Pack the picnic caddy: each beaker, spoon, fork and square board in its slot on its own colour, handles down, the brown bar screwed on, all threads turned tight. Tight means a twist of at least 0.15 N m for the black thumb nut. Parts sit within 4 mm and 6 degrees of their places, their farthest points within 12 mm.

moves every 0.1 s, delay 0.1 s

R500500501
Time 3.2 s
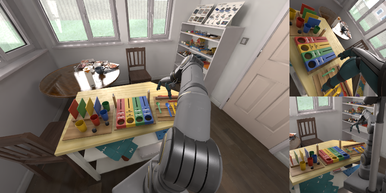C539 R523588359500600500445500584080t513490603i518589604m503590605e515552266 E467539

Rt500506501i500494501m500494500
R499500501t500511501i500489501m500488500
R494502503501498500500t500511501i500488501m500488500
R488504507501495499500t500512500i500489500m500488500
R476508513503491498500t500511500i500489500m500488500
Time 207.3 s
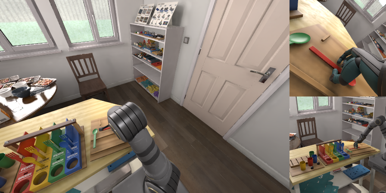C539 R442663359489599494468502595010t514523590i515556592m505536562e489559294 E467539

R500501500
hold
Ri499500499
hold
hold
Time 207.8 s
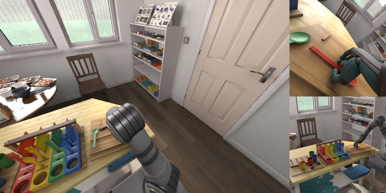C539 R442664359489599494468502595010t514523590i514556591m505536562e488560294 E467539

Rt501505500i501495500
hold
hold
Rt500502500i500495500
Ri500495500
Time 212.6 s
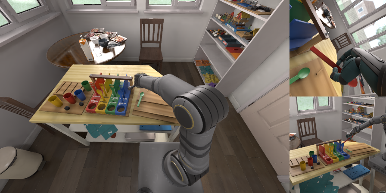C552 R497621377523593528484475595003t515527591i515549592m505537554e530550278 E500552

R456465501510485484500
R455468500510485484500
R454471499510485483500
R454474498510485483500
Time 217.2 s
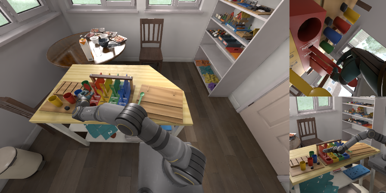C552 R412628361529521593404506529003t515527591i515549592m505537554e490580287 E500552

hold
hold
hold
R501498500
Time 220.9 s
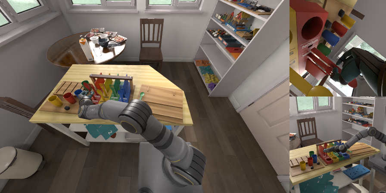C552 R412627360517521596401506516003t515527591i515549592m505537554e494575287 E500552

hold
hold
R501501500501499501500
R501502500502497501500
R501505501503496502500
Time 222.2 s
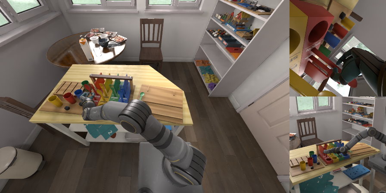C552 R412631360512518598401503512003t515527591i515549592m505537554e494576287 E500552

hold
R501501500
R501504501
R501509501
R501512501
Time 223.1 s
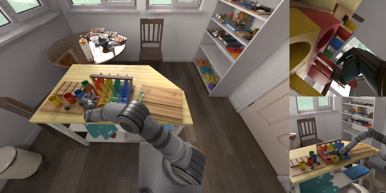C552 R411636360512518598401504512003t515527591i515549592m505537554e492579288 E500552

hold
R501502501
R501500501
hold
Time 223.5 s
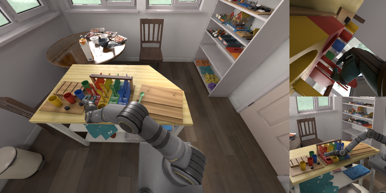C552 R411638360512518598401503512003t515527591i515549592m505537554e491580288 E500552

hold
Rt500504498i500498499
Rt500501499i500499500
Rt500499500i500501500
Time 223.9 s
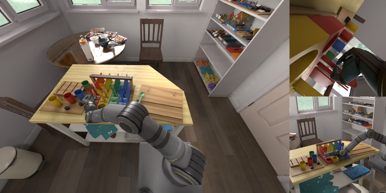C552 R411638360512518598401503512003t515527591i515549592m505537554e491580289 E500552

Rt500498500i500501500
Rt500497500i500502499
Rt499494501i499507500m500499503
Rt500496500m500500505
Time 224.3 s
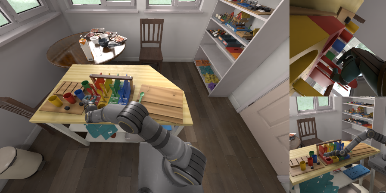C552 R411638360512518598401503512006t515525591i515551591m505537554e491580289 E500552

Rt500498500m500499506
Rm500500505
Rm500500504
hold
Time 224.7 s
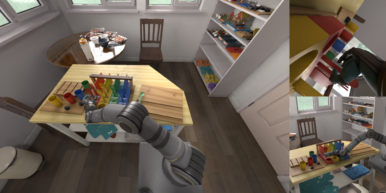C552 R411638360512518598401503512011t514522591i514557592m505537561e491580289 E500552

hold
R500499497
R499498494
R496494489
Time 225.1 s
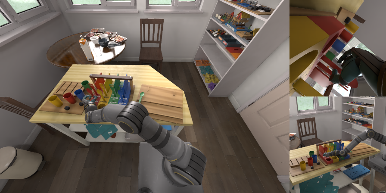C552 R411638360512518598401503512011t514522591i514557592m505537562e491580288 E500552

R495488487
R495474488
R497459491
R499445495
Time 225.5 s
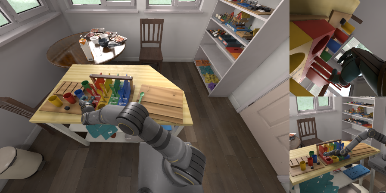C552 R409631356512518598401503512011t514522591i514557592m505537562e493576286 E500552

R500441498
R501449500
R501463500
R501479500
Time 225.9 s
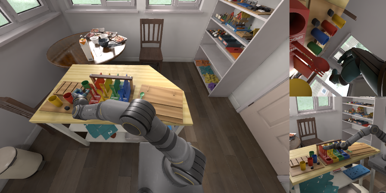C552 R409614355512518598401503512011t514522591i514557592m505537562e497569283 E500552

hold
hold
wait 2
Rt500499501i500501502m500500501
Rt500494507i499507508m499500510
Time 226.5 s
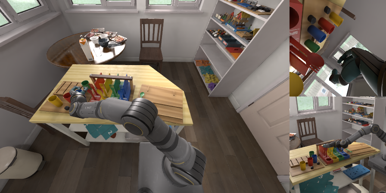C552 R409612355512518598401503512012t514522591i514557592m505537562e498568283 E500552

Rt500483513i501520513m498511528
Rt501474512i502526511m498537540
Rt499473506i503522505m499549533
Rt498482501i504512500m500539516
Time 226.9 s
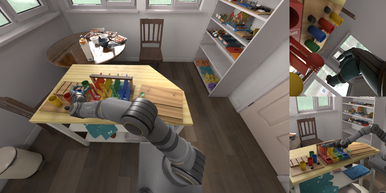C552 R409612355512518598401503512063t515499605i515583606m503565603e498568283 E500552

Rt498491499i502506499m500522502
Rm500511499
hold
R501499501t500506501i500495500m500492500
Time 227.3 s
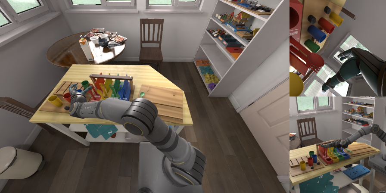C552 R409612355512518598401503512080t513490603i517587605m503589605e498568283 E500552

Rt500511501i500489500m500487500
R503498503498500501500t500512501i500489500
R507496505494501501500t500512500m500488500
R512495510489501502500t500511500i501493499m500488500
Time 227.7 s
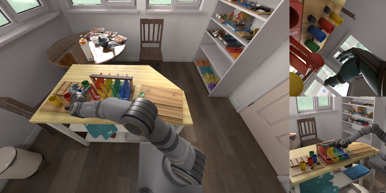C552 R410611356512520597401503512060t513502605i517575605m503575605e499568283 E500552

R518494514483502502500t500512500i500489500m500488500
R522494518479502503500t500512500i500488500m500488500
R526495520477502503500t500511500i500488500m500495500
R528496522476502504500t500508500i500495500m500495500
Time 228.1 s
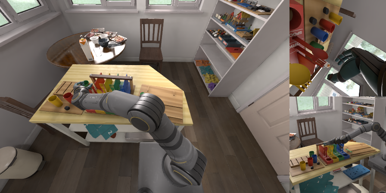C552 R415611360513538592401503513037t513514605i517565605m503562605e503565285 E500552

R531497523476502504500t500503500i500495500
R533497523476502504500t500502500m500498500
R536498522476502504500t501515496i500488497m500494498
R539500521476502504500t500505499i500497499m500498500
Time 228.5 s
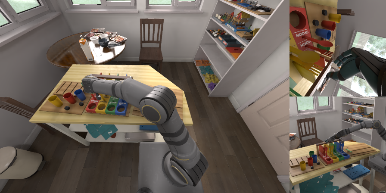C552 R425611367513562577401503515026t513519605i517559605m503559605e511562289 E500552

R542503519475502504500t500499500i500502500m500500501
R545506518475502504500m500502501
R547508515475502504500
R549509513476502504500m500501500e537508523
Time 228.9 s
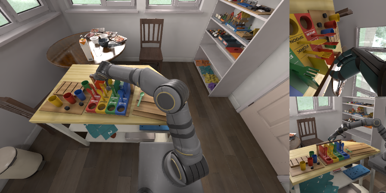C552 R441613373512584554401503517024t513521604i518558605m503558605e525563299 E500552

R551510511476502504500
R553510508476502503500
R555510505475503503500
R555511502475502503500
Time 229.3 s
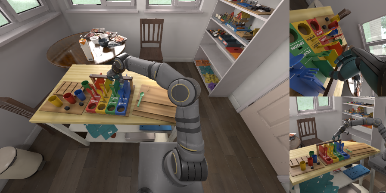C552 R458617375509595528402503519025t513521604i518559605m503558605e537566305 E500552

R555514499475502504500
R555519496476502504500
R554527494476503504500
R552536492477502503500
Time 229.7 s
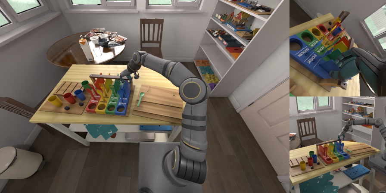C552 R474622373505600504402504520025t513521604i518559605m503558605e545569308 E500552

R549543491477502503500
R542542491480502502500
R533535492484502502500
R522524493489501501500
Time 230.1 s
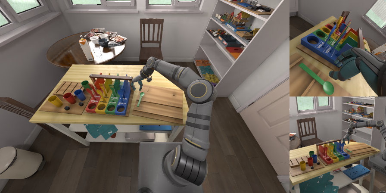C552 R491637369501597477402506521025t513521604i518559605m503558605e556576311 E500552

R512514496
R506506499
R502502500499500500500
hold
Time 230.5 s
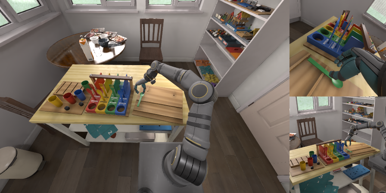C552 R494640368500596472403507521025t513521604i518559605m503558605e558578312 E500552

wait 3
R500499499
hold
hold
R500499500
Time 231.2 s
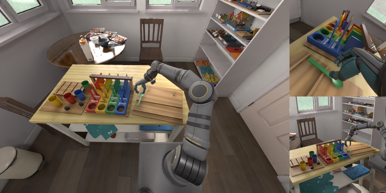C552 R494640368500596471403507521025t513521604i518559605m503558605e558578312 E500552

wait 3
R500500500501500500500
R500500500502501500500
R500499500504501501500
R501499500506502501500
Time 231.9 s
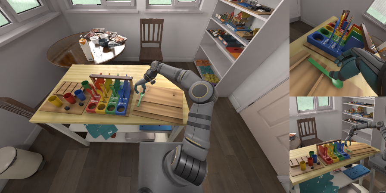C552 R493640368500596472403506522025t513521604i518559605m503558605e558578312 E500552

R501499499509503501500e511491490
R501499499511504501500
R500499499511504501500
R500499499509503501500
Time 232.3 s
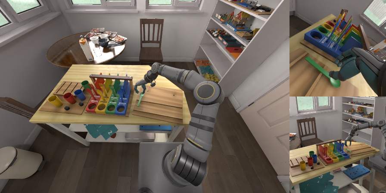C552 R493640368498599484404502526025t513521604i518559605m503558605e562574308 E500552

R500499500506502501500
R501499500504501501500
hold
hold
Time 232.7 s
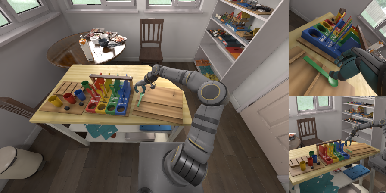C552 R493640368497599490404500528025t513521604i518559605m503558605e563573306 E500552

hold
R500505501498499500500
R501512502495498500500
R501523503491497501500
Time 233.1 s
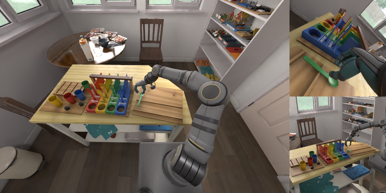C552 R493642368497599488404500527025t513521604i518559605m503558605e563574307 E500552

R502531504488496502500
R501533504489496502500
R501531503492497501500
R500522501
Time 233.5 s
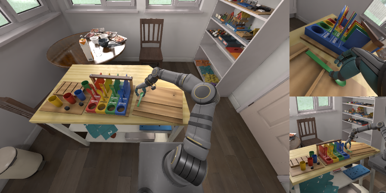C552 R494651369496597477403501523025t513521604i518559605m503558605e562581312 E500552

R501515500
hold
hold
hold
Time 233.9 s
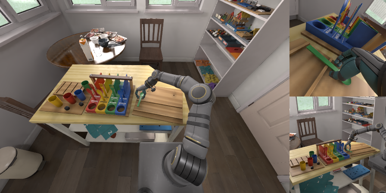C552 R494656369496597475403502522025t513521604i518559605m503558605e561586315 E500552

hold
Rt500506500i500497500m500496500
Rt500505501i501497501m500496501
Rt500505501
Rt501506500i500497500m500496500
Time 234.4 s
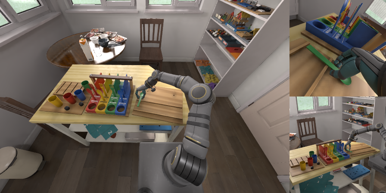C552 R494656369496597475403502523018t513525605i518556606m503555606e561586315 E500552

Ri500497500m500495499
Ri500497500m500495499
Ri500497500m500495499
Rt499503499i500496500m500495499
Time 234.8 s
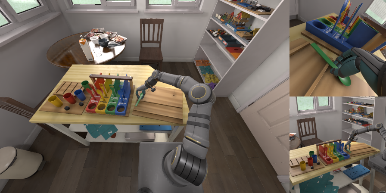C552 R494656369496597475403502523011t514528605i518554606m503551606e561586315 E500552

Rm500495499
Rt498504499i499497500m500495498
Rt498505498i499495499
Rt498506498m501498498
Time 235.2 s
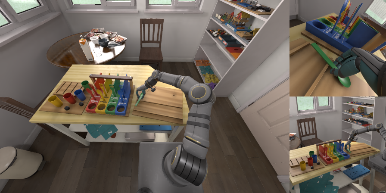C552 R494656369496597475403502523010t513528605i518552606m503549606e561586315 E500552

Rt498507498m501500499
hold
hold
hold
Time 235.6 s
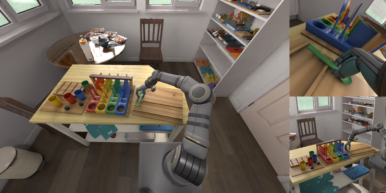C552 R494656369496597475403502523010t511528605i517550606m504551605e561586315 E500552

R500497500
R500492500
R500483500
R499473500501499501500
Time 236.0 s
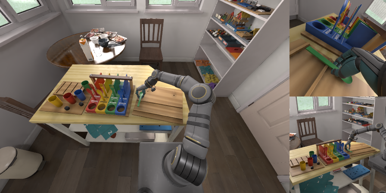C552 R494654369496597475403502523010t511528605i517550606m504551605e561585314 E500552

R495461499503498502500
R489451499506497503500
R484443498509496504500
R480438497512496506500
